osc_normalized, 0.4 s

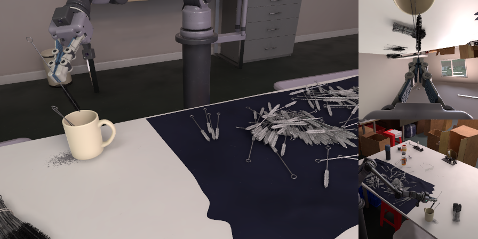R 442 -492 968, 80 -34 -50, 44 89 10, 0. Camera 1014 -448 1150, -82 29 -50, 35 94 -3

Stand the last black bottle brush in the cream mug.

[-0.028, 0.025, -0.133, 0.000, 0.000, 0.000, 1.00]
